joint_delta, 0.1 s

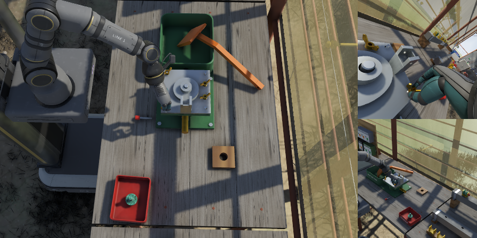R joints -22 17 -20 115 -44 45 103, 470 -70 122, 1 0 -100, 36 -93 0, 5, tips 13 27 104, 13 51 105, 5 38 52. Torso joints 524. Base. Camera 531 -585 1224, -1 39 -92, 100 2 0

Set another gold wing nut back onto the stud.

R499505500502497495506495t501509498i501492497m500500500 B500500500
